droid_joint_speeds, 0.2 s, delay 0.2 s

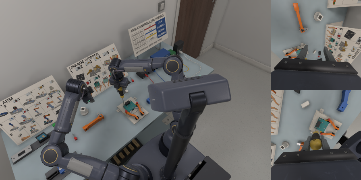R joints -4 33 27 81 147 -81 97, 496 -110 198, 1 -2 -100, -87 -49 0, 33. L joints 24 63 100 82 96 -96 134, 551 77 255, 34 -27 -90, 91 -16 39, 55. Torso joints 498. Base. Camera -112 228 1007, 52 -39 -76, -66 -75 -6

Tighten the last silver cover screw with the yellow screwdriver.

[0.29, 0.06, 0.42, 0.05, -0.18, -0.02, -2.04, 1.00, 0.00, 0.00, 0.00, 0.00, 0.00, 0.00, 0.00, 0.50, 0.000, 0.000, 0.000, 0.00]
